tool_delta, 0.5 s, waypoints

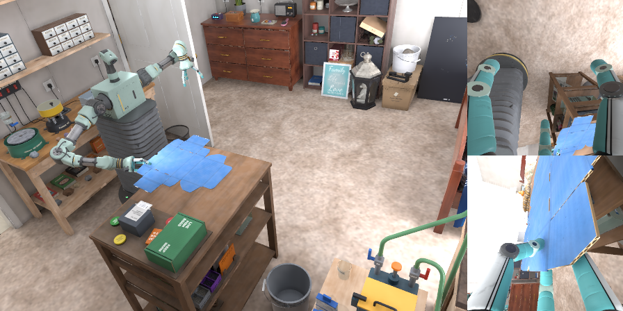R -664 1206 1603, 97 22 5, -23 95 21, 0, tips 0 -8 146, 6 4 146, -4 6 145. L -441 1017 2301, 15 98 -10, 99 -15 4, 142, tips 0 82 147, 71 -41 147, -71 -41 147. Base. Camera 2053, -8 60 80, 99 13 0

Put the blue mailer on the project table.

R501504501499499499500t500498500i501501500m498501500 L500500500 B500500500
